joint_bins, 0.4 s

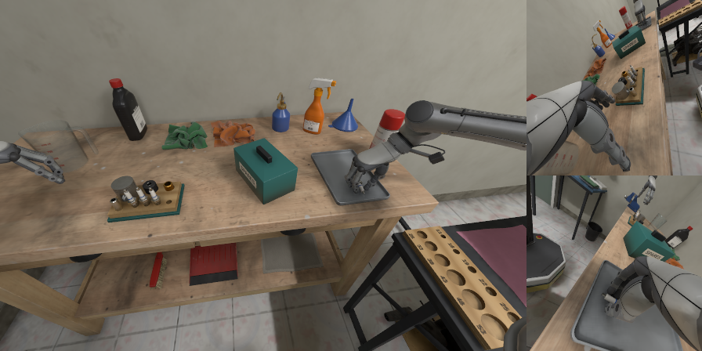R joints 61 86 -66 105 127 -60 -64, 554 -376 179, 0 0 -100, 9 100 0, 18, tips 16 33 134, 25 67 136, 6 68 136, -11 43 71. L joints 23 93 -10 106 117 -69 -34, 539 474 303, 1 0 -100, -58 82 0, 104, tips 9 10 133, 25 -112 135, 6 -113 135, -11 -113 131. Torso joints 663. Base. Head -8 42. Camera 137 -11 647, 73 -10 -67, -14 -99 0

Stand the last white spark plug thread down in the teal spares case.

128 128 128 128 128 128 128 0 129 133 128 128 120 127 128 122 127 128 128 128 128 128 128 128 128 128 128 255 128 128 128 128 128 128 128 128 128 128 128 128 128 128 128 128 128 128
